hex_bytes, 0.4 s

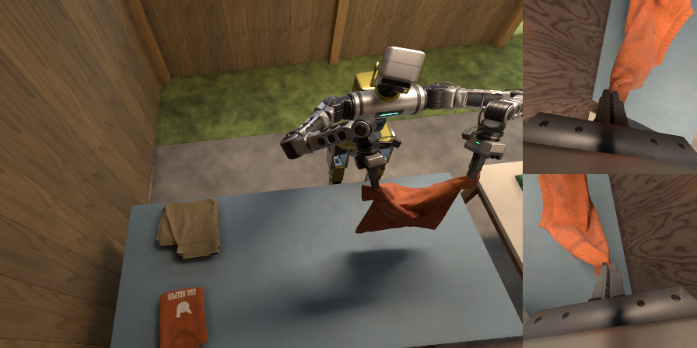R 317 910 495, 25 80 -54, 7 -57 -82, 3. L 637 910 523, -17 80 -58, -7 58 81, 4. Base. Camera 1426, -6 85 52, 100 6 0

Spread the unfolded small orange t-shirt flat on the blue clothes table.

7578097B9800800800F4A7577F17D4800800800F19800800800
